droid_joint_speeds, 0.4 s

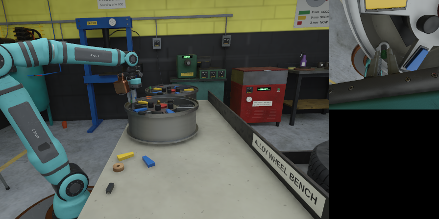R joints 17 -21 118 0 83 153, 427 -112 185, 0 -1 -100, 17 -98 1, 13. Base. Camera -382 -809 435, 82 49 -28, 51 -86 -3

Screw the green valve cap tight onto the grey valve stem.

[-0.01, 0.00, 0.00, -0.01, 0.00, 0.25, 0.75, 0.000, 0.000, 0.000]
